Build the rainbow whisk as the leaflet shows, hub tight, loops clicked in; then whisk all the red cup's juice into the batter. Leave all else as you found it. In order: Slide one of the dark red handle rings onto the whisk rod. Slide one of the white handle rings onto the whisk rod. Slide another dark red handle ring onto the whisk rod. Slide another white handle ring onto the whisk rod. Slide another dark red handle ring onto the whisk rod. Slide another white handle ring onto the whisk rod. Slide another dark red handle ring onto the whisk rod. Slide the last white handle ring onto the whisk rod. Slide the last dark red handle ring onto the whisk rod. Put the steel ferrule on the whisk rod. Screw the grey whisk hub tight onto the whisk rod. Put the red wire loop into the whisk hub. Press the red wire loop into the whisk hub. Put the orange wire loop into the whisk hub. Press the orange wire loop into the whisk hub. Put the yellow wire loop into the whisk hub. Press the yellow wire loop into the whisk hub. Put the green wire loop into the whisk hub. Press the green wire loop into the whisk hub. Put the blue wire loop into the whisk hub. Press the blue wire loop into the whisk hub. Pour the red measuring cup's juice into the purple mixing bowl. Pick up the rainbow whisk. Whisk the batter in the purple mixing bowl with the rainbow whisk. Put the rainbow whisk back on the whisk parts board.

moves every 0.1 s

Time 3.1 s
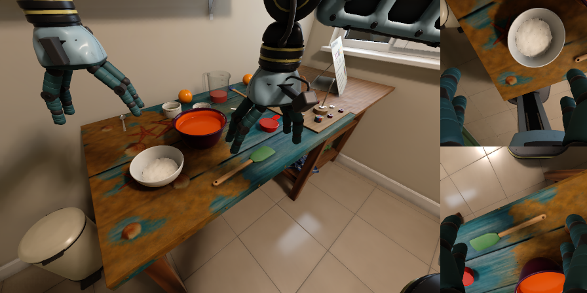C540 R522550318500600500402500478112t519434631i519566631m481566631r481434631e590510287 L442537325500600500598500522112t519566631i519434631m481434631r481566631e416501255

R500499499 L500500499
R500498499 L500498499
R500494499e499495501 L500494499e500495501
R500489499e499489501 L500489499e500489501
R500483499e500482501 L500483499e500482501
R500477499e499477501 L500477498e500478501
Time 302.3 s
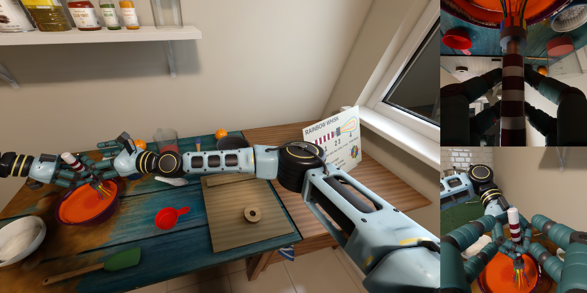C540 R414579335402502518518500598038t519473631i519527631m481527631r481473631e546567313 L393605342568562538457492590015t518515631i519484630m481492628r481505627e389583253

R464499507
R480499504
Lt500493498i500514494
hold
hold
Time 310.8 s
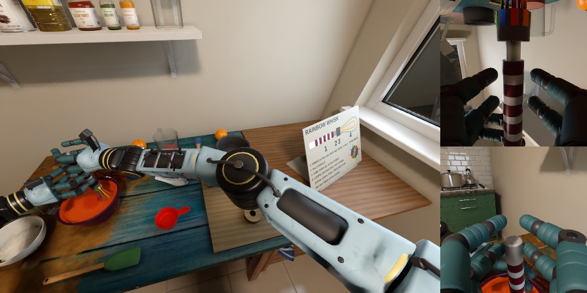C540 R390579339402500518518500598013t519485631i519514631m481516631r481483631e513560299 L389604341563509578422499563034t518525631i519475631m481475631r481525631e395603234

Rm500482493 L500501496510490491500e523521493
Rr500520492 L501501497509491493500e526521500
L501501497507493494500e526519505
L501501498504495496500e521514506
Rm500481492r500520492 L501500498502497498500
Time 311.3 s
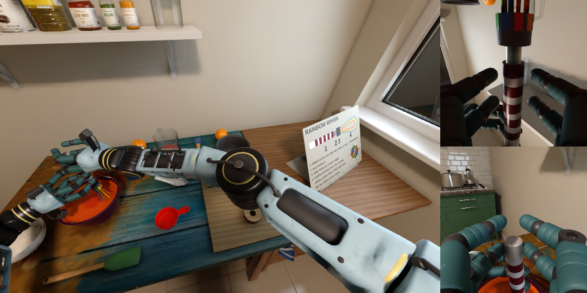C540 R390579339402500518518500598013t519485631i519514631m481516632r481484631e513560299 L389605340553494584415500553034t518525631i519475631m481475631r481525631e405612232

Rr500521491
hold
Rm500480492
Rr500522491
hold
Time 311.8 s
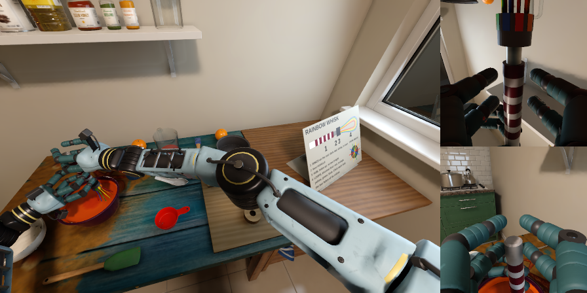C540 R390579339402500518518500598013t519485631i519514631m481516632r481484631e513560299 L389605340553494585415500553034t518525631i519475631m481475631r481525631e407612232

Rm500479491
Rr500522491
Rr500523490 L501498500
Rm500478490 L502498500501500500500
hold
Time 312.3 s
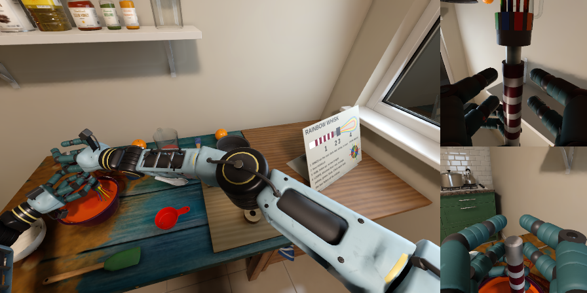C540 R390579339402500518518500598013t519485631i519514631m481516632r481484632e513560299 L389605340553493585415500553034t518525631i519475631m481475631r481525631e407612233

hold
Rm500477490r500524489
hold
hold
Rm500476489 L501499497499500500500
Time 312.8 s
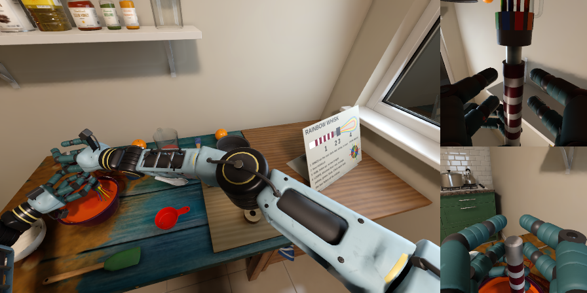C540 R390579339402500518518500598013t519485631i519514631m481516632r481484632e513560299 L389605340553493585415500553034t518525631i519475631m481475631r481525631e407612233

Rr500525489 L500499495
hold
Rm500475489r500525488 L500500497
hold
Rm500475488
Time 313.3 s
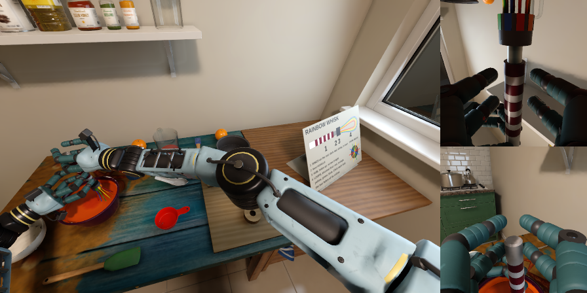C540 R390579339402500518518500598013t519485631i519514631m481516632r481484632e513560299 L388605339553494585415501553034t518525631i519475631m481475631r481525631e407613232

Rm500474488r500526488
hold
Rr500526487
Rm500474487 Lt500495500i500505500m500505500r500496500
Rm500473487 Lt500497499i500503499m500503499r500497499
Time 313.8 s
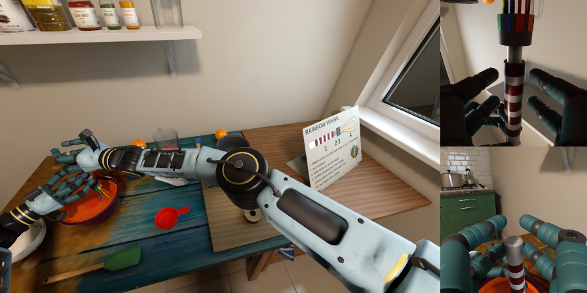C540 R390579339402500518518500598013t519485631i519514631m481516632r481484632e513560299 L388605339553494585415501553030t518523631i519477631m481477631r481523631e407613232

Rr500527487 Lt500491497i500513496m500513496r500487496
Lt500495500i500505500m500505500r500496500
Rr500527486 Lt500497501r500498501
Rm500472486 Lt500500501i500501500m500502500r500499500
Lt500492496i500514494m500515494r500486495
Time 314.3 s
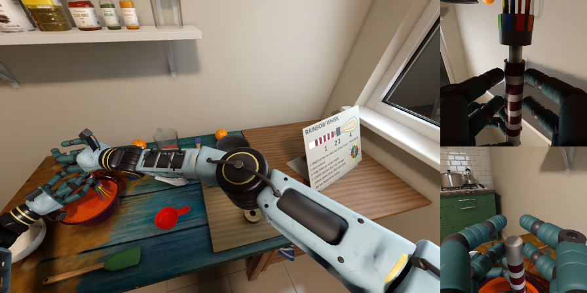C540 R390579339402500518518500598013t519485631i519514631m481516632r481484632e513560299 L388605339553494585415501553020t518519631i519483630m481482631r481518630e407613232

Rr500528486 Lt500484492i500525487m500526487r500475488
Rm500471486 Lt500482491i500527486m500529485r500473486
Rr500528485 Lr500474487
Rm500471485 Lt500484493r500475487
hold
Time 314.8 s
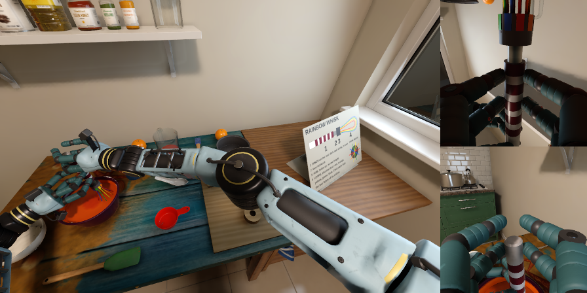C540 R390579339402500518518500598013t519485631i519514631m481516632r481484631e513560299 L388605339553494585415501553015t518516629i519485629m481484630r481515629e407613232

Rm500470485
Rr500529485
Rm500470484
hold
Rm500469484r500529484 Lt500487495i500521490m500523489r500480491
